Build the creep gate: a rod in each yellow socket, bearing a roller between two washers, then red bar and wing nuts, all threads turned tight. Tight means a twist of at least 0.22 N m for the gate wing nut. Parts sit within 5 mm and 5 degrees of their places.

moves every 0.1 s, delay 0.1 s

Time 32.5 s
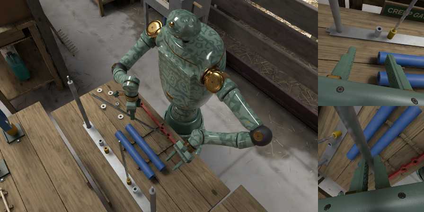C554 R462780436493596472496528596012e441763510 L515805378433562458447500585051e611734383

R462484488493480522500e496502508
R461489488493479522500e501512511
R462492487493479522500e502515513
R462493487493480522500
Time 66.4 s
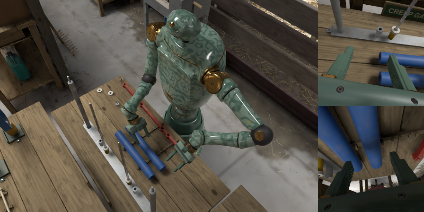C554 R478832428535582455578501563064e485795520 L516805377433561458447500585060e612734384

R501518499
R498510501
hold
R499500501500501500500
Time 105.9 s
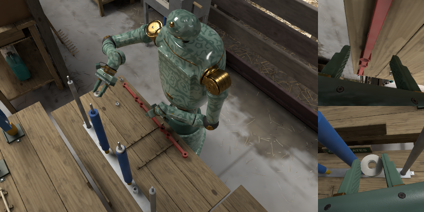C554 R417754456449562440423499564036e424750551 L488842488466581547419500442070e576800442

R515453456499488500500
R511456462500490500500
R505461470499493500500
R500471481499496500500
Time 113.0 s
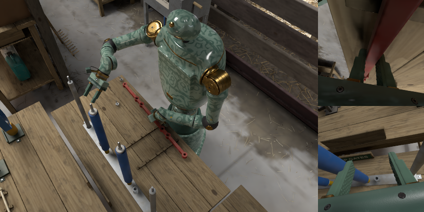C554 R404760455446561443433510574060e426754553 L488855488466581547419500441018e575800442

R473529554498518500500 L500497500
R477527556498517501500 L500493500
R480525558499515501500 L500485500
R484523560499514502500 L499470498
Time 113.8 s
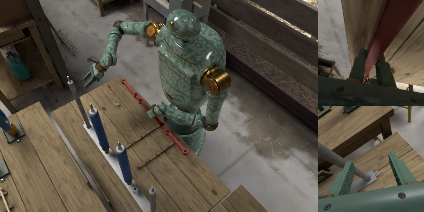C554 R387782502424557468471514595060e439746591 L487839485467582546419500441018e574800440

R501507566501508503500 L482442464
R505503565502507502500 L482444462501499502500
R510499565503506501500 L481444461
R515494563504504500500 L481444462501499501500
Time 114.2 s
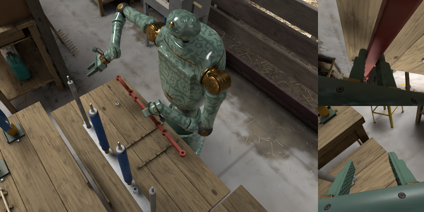C554 R387785530419554479482512598060e446722604 L480816471466582547419500441018e564798429

R520490562505502499500e525434502 L481443461e466476460
R524487556506500497500e530439499 L482443461501499501500e469471461
R525486550507500495500e532446496 L482443462e471466460
R521488536506500495500e526460494 L482443462501498501500
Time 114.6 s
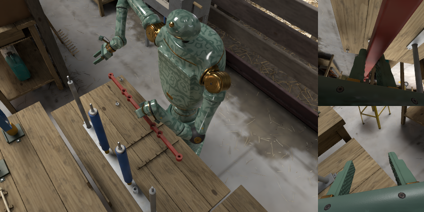C554 R395782554419556484484505599060e456695605 L473794456466581547419500441018e550788412

R514492523504500496500e518475495 L481443461
R507496511e509488497 L481443461
R502498504 L482443462
L483443462
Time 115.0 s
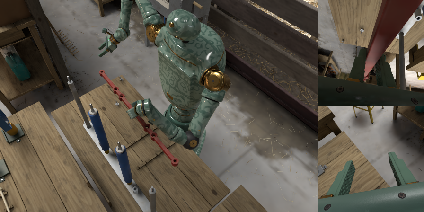C554 R401778565422562487484500599060e464683604 L465771440466581548419501441018e539771397

L483443462501498502500
L482444462501497502500e485456487
L482444463
L482445464
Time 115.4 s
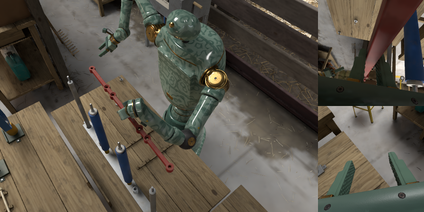C554 R401778565422562487484500599060e464682604 L458748424465580548420501440018e532751388

L482448463
L479458465
L475470468
L472484472e476474518
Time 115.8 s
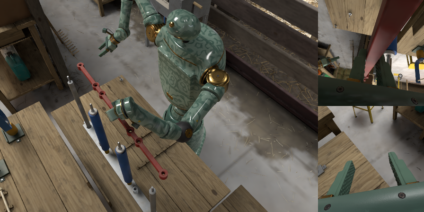C554 R401778565422562487484500599060e464683604 L450728409464580549420500440018e525730387

L472493476e476478521
L478499484
L487499490499498500500
L495498495
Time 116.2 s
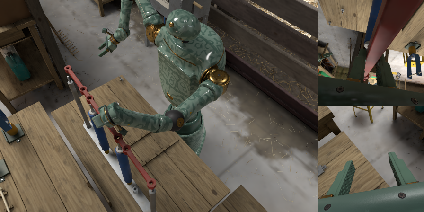C554 R401778565422562487484500599060e464683603 L439724399464579549420500440018e516720394

hold
hold
hold
hold
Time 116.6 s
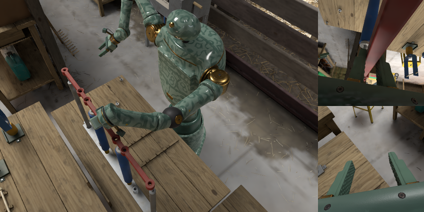C554 R401778565422562487484500599060e464682603 L437724398463580547421500439018e515718396

L501498501
L502498501
R501500501 L502498501
hold
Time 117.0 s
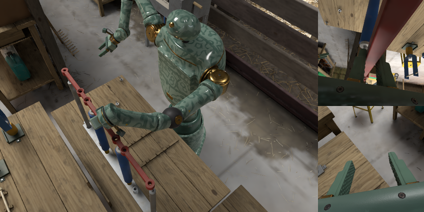C554 R401778565422562487484500599060e464683603 L437725398463580547421500439018e515719396

R501499501
hold
L502498501
L503500502501500501500
L504502502
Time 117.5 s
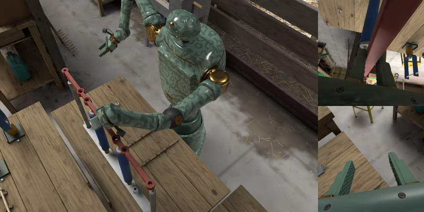C554 R401778565422562487484500599060e464682604 L438725398463580547421500439018e515719396

L504505502501499501500
L504508502
L503509501501500500500
L502508500
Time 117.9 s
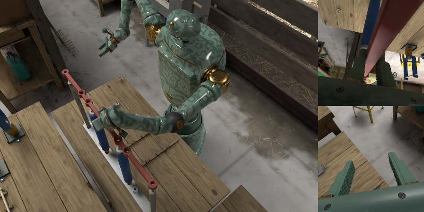C554 R401778565422562487484500599060e464682604 L439729399462579547422500437018e517724394

L501508500
L501509500
L501510500
L501513500
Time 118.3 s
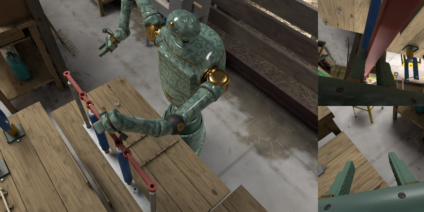C554 R401778565422562487484500599060e464682604 L439733398462579549422500438018e517728393

L501515501
L502514500
L502511500
L502507500
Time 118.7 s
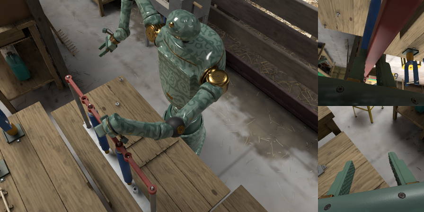C554 R401778565422562487484500599060e464682604 L439741398462579548422500438018e518733393

L501502501
hold
hold
L501497500500500500500
hold
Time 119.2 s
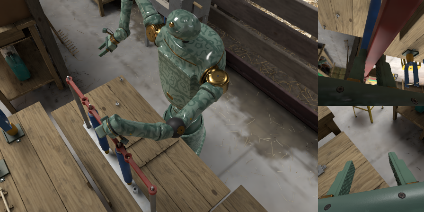C554 R401778565422562487484500599060e464682604 L439742398462579548422500438018e519734393

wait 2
R501506504500502497482 L501497500500500500536
R501514508499506494500 L501499500
R502528514498512488500 L501501500
R505540517497517483500 L500502500
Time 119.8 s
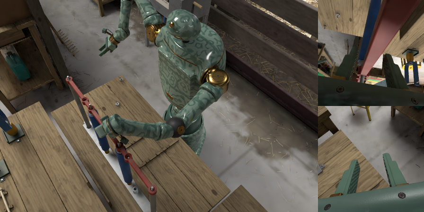C554 R401781567424565490488501599042e462683603 L439741398462579548422500438054e519734393

R509548518496520480500 L500496500
R514549517495521479500 L501489501
R518549515494522479500 L503479503500500501500
R521547511494523480500 L507471505
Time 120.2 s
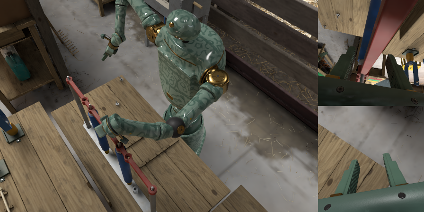C554 R404800574444582503516507598042e452691601 L439740398462579548422500438054e518733393

R525544507493524481500 L517470512
R527541504493524482500 L529478520499501500500
R528539502492524483500 L539495520495504501500
R528536500492524484500 L542512514491508501500
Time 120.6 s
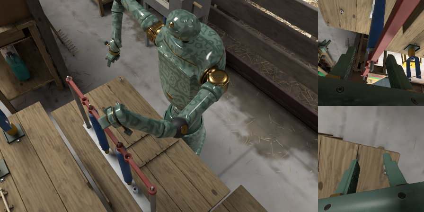C554 R413819577471595508550508586042e445702600 L445729403462579547422499438054e523730389

R527534498492524485500 L540531503485513502500e528526486
R524534496493523486500 L536544492480517503500
R518535497495517490500 L534551486477519503500e533530490
R512534498497511494500 L534551484476519503500
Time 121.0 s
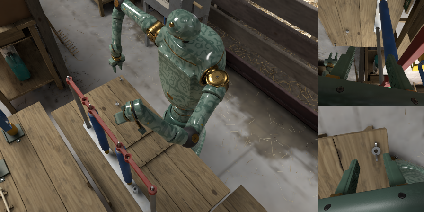C554 R424835576494600503577503564042e444715602 L461740405465587536413484453054e535740383

R506527499498505498500 L534551483476519503500
R502518499 L533551483476519504500e538536501
R500509500500500500500 L533551483475519504500
L532549484476518504500
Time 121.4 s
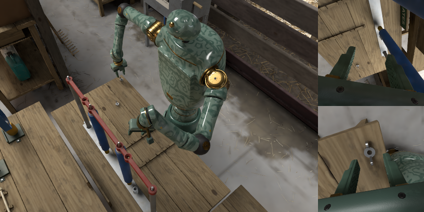C554 R427846576500600500583500556042e447728605 L475761398466593513406468486054e550754381

L532549485476518503500
L531549485476518504500e541558540
L531548485476518504500e542560554
L532546484476518503500e549550558
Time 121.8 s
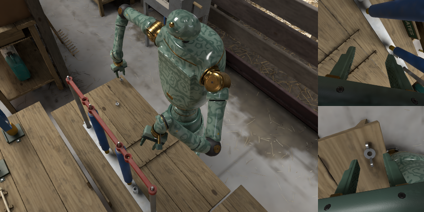C554 R427847576500600500583500556042e447729605 L488782392461591490410464523054e567774391

L532539484475518503500
L532530484475518504500
L531521484475518504500
L530515485475518504500
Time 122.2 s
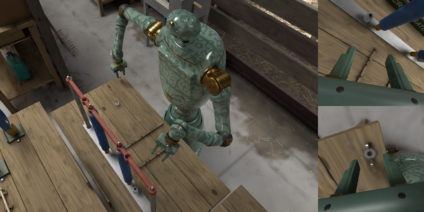C554 R427847576500600500583500556042e447729605 L501798385451582471422473556054e590788411

L528512486476517504500e562478520
L526510488478516504500e553475520
L520507491483513503500e538479515
L513504495489508502500
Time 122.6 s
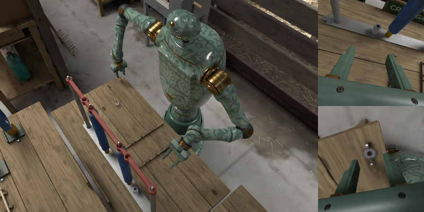C554 R427847576500600500583500556042e447729605 L512803380438567459440493580054e616779419

L506502497495504502500
hold
hold
hold
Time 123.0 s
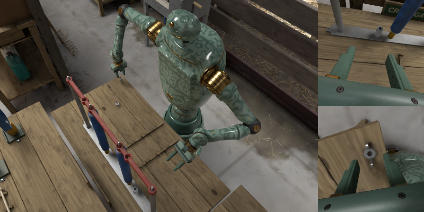C554 R427847576500600500583500556042e447729605 L516805378433561458447500585054e622775421

hold
hold
R500500499 L499500500
hold
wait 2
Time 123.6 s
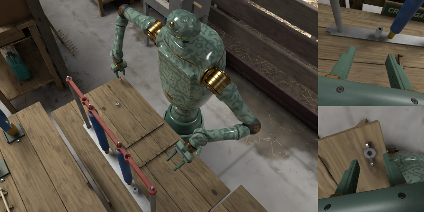C554 R427847575500600500583500556042e447729605 L515805378433561458447500585054e622775421

R500507500
R500516499
R500524499
R500526499
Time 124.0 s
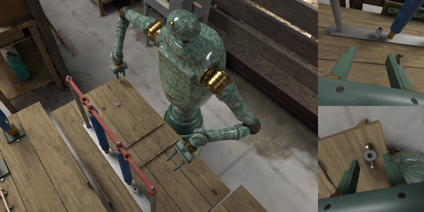C554 R427851575500600500583500556042e449733606 L516805378433561458447500585054e622775421

R500521500
R500512500
hold
hold
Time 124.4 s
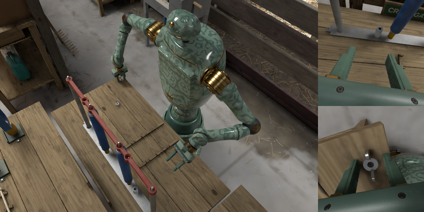C554 R427859575500600500583500556042e452743606 L516805378433561458447500585054e622775421

R500500500
hold
R500500500500500500460
R500500500500500500460
R500500500500500500463
hold
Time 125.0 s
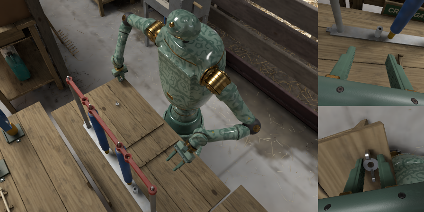C554 R427859575500600500583500556022e452744606 L516805378433561458447500585054e622775421

hold
hold
R500494500
R500486500
R499471497500498500500
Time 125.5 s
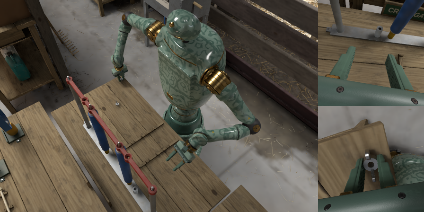C554 R427857575500600500583500556022e452743606 L515805378433561458447500585054e622775421

R497458492500495500500
R493451480500488500500
R490450468500481499500
R487451457500475499500
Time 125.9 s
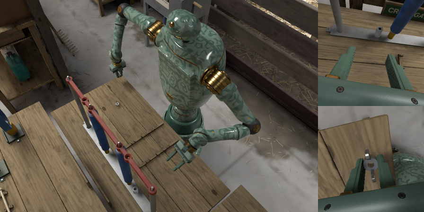C554 R425840569499600500576500565022e446727605 L516805378433561458447500585054e622775421

R485452452499471499500
R484454449499470500500
R484454448499470500500
R485455449499470500500
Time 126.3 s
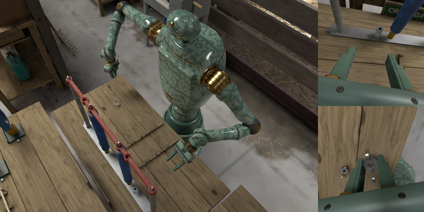C554 R419821550500600500544500590022e445723603 L516805378433561458447500585054e622775421

R484453450499470500500
R484451451499471500500
R485449454500473500500
R486445457500474500500
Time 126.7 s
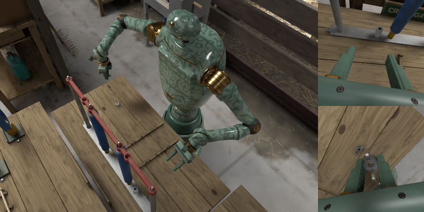C554 R413801530500600500505500600022e444743598 L515805378433561458447500585054e622775421

R488443460500476500500
R488442461500478500500
R488442462500478500500
R488442462499478500500e473464461
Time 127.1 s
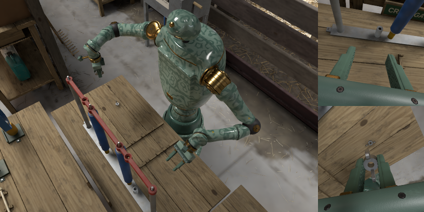C554 R408777514500600501471500596022e432745581 L516805378433561458447500585054e622775421

R489442463499478500500e477453464
R489440463499478501500e482447464
R488441463499478501500e488445463
R488442464499479501500e494445463
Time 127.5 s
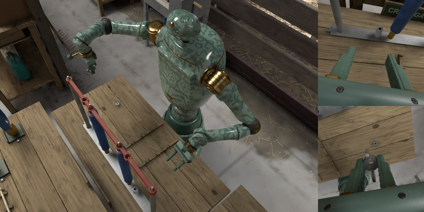C554 R404754498500600500442500581022e422728565 L515805378433561458447500585054e622775421

R487444465499480500500e499449461
R484454466500484500500e503456460
R478467467500488501500e506465459 Le500500500
R473482471e506482460
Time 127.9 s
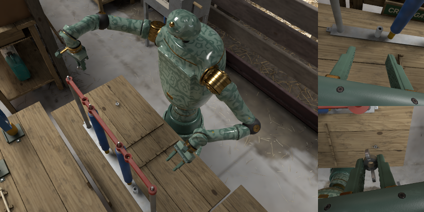C554 R398733484501600501423500564022e421707548 L516804378433561458447500585054e622775421

R471494475499498501500e504496459
R477500482
R485501488
R493500495
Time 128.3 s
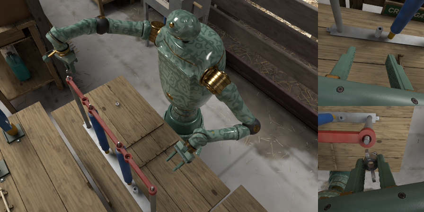C554 R387730475501600500420500561022e423702532 L515805378433561458447500585054e622775421

hold
hold
hold
R499501498
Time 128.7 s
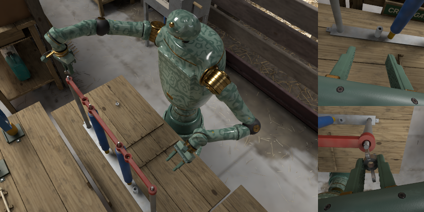C554 R386730474500600500421500561022e424702529 L515805378433561458447500585054e622775421

R498501496
R496502492
R495502489
R495502490
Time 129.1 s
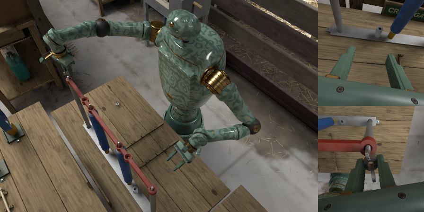C554 R385731471501600500421500561022e424702526 L516805378433561458447500585054e622775421

R497501493
hold
hold
hold
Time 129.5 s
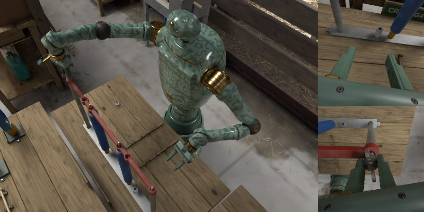C554 R384731469500600500421500561022e426703521 L515805378433561458447500585054e622775421

hold
R500500500
R500502500
R500504500
R500505501
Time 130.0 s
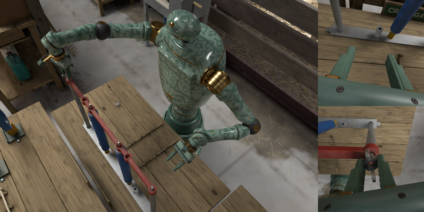C554 R384732469500600500421500561022e426703521 L516805378433561458447500585054e622775421

R500504501
R500504501
R501505500
R501505500
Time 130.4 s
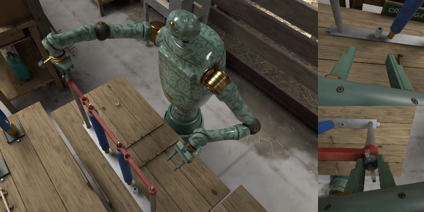C554 R383734469500600500421500561022e425704522 L516805378433561458447500585054e622775421

R500504500
R500503500
hold
hold
R500500500500503500500
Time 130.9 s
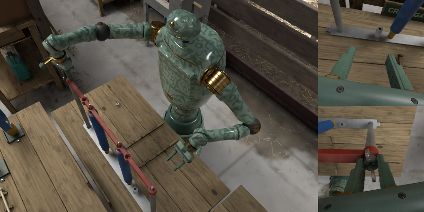C554 R383736469500600500421500561022e424706523 L516805378433561458447500585054e622775421

R501500500500521501500
R501501500500540501500
R501501500500551501500
R501500500500553501500
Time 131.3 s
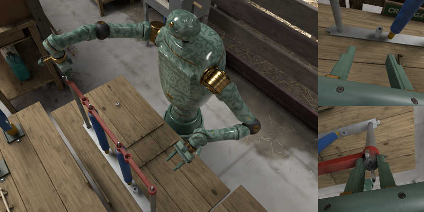C554 R383736469500600500449500586022e425704524 L515805378433561458447500585054e622775421

R500500500500553501500
R500500500501554500500
R500500500501553501500
R500500500501552501500
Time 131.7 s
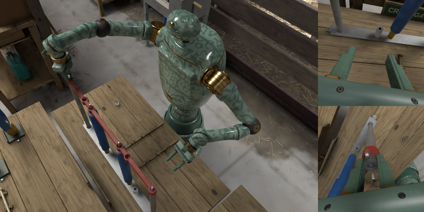C554 R384736469500600499523500597022e425701524 L516805378433561458447500585054e622775421

R500500500501552500500
R500500500501550501500
R500500500501532500500
hold
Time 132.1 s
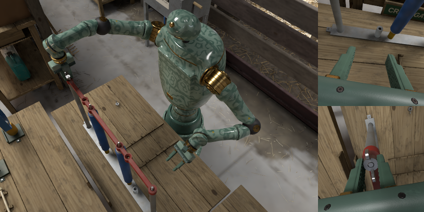C554 R383736468500600500581500559022e426698524 L516805378433561458447500585054e622775421

hold
hold
R500500500500500500539
hold
hold
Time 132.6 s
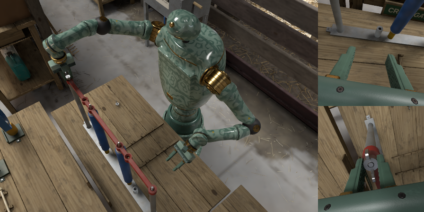C554 R383736468500600499583500555024e426697524 L516805378433561458447500585054e622775421

hold
R501495501
R501489501
R503487503
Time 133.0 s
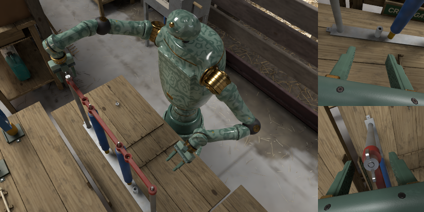C554 R383735468500600500583500555061e427697524 L516805378433561458447500585054e622775421

R509493507501500500500
R509498513
R503500518
R500499520
